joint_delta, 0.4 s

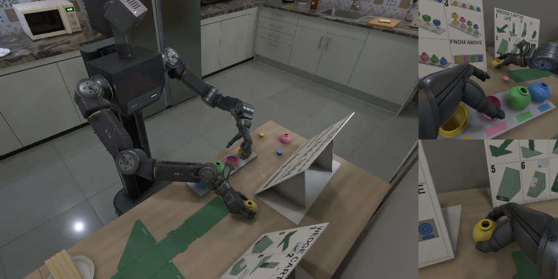R joints 50 11 -45 59 9 -44 96, 739 -68 25, 43 56 -71, 79 -61 0, 52, tips 13 9 105, 20 72 105, 5 74 105, -8 34 53, -17 33 48. L joints 32 30 -26 94 72 -59 29, 570 94 89, -15 -75 -65, -98 19 1, 76, tips 13 6 104, 20 -81 107, 5 -84 105, -9 -34 53, -18 -33 48. Torso joints 711. Base. Camera 938 -578 796, -46 61 -65, 79 61 0

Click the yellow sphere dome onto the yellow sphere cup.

R469578473706608435423484t501518497i499491499m500487498r500500497l500500497 L419552569565370566671501t500500500i501497499m500500500r500500501l500500501 B500500500
